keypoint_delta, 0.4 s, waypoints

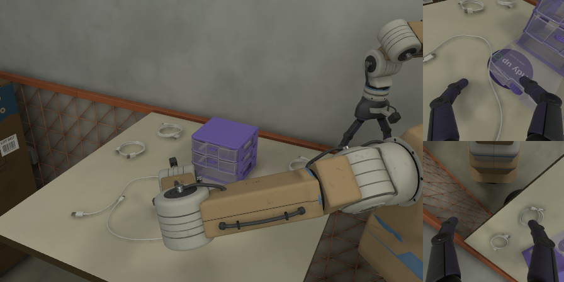R 407 562 972, 0 100 0, -95 0 -32, 126, tips 0 -74 146, 0 74 147. L -90 719 969, -14 67 73, 94 -14 31, 95, tips 0 56 146, 0 -56 147. Camera 750, 0 49 87, 100 -1 0

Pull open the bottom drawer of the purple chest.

R500500500 L500496500495501498503500501t500499500i500500500
